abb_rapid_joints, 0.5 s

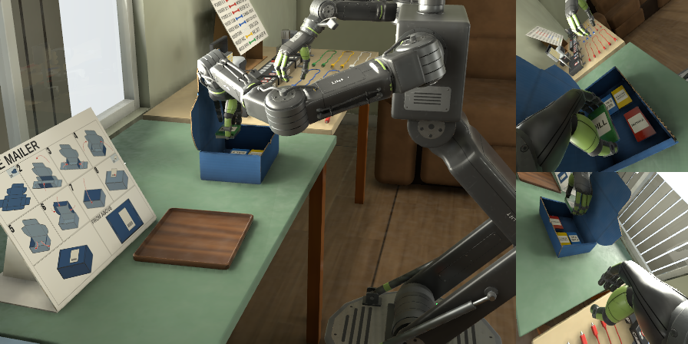R joints 71 84 -66 121 90 -59 2, 415 -311 185, -1 -1 -100, 82 57 -1, 40, tips 15 19 124, 21 74 125, 4 74 125, -12 75 122, -28 77 109. L joints 70 28 -65 78 96 -75 -46, 521 57 127, -1 1 -100, -1 100 1, 74, tips 16 -2 125, 21 -91 126, 4 -92 125, -13 -92 122, -28 -88 110. Torso joints 357. Base. Camera 54 1815 727, 20 -91 -37, -98 -22 -1
T_ROB_R: MoveAbsJ [70.8,84.4,-66.1,120.8,89.6,-58.9,1.5], vmax, fine, tool0;
T_ROB_R: g_MoveTo 40.0;
T_ROB_R: Set_thumb [15.0,19.4,123.8];
T_ROB_R: Set_index [20.8,74.4,125.1];
T_ROB_R: Set_middle [4.1,74.3,125.1];
T_ROB_R: Set_ring [-12.1,75.4,121.6];
T_ROB_R: Set_little [-27.9,77.2,108.9];
T_ROB_L: MoveAbsJ [70.5,27.8,-65.3,78.0,95.8,-74.8,-46.1], vmax, fine, tool0;
T_ROB_L: g_MoveTo 74.3;
T_ROB_L: Set_thumb [15.5,-2.1,124.6];
T_ROB_L: Set_index [21.4,-91.2,125.6];
T_ROB_L: Set_middle [4.1,-91.6,125.1];
T_ROB_L: Set_ring [-12.6,-91.9,121.6];
T_ROB_L: Set_little [-27.8,-88.3,109.6];
Set_torso [357.2];
Set_base [0.0,0.0,0.0];

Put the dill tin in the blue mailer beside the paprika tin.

T_ROB_R: MoveAbsJ [70.8,84.3,-66.1,120.7,89.7,-58.9,1.4], vmax, fine, tool0;
T_ROB_R: g_MoveTo 40.3;
T_ROB_R: Set_thumb [15.2,19.3,123.8];
T_ROB_R: Set_index [21.0,74.8,125.1];
T_ROB_R: Set_middle [3.3,74.6,125.0];
T_ROB_R: Set_ring [-12.1,75.2,121.5];
T_ROB_R: Set_little [-27.9,77.1,108.9];
T_ROB_L: MoveAbsJ [68.0,25.6,-65.8,74.2,94.3,-72.3,-49.2], vmax, fine, tool0;
T_ROB_L: g_MoveTo 59.4;
T_ROB_L: Set_thumb [16.4,-32.2,122.6];
T_ROB_L: Set_index [21.0,-75.9,125.6];
T_ROB_L: Set_middle [4.7,-81.8,124.2];
T_ROB_L: Set_ring [-11.8,-87.3,121.3];
T_ROB_L: Set_little [-27.8,-88.2,109.7];
Set_base [0.0,0.1,0.0];
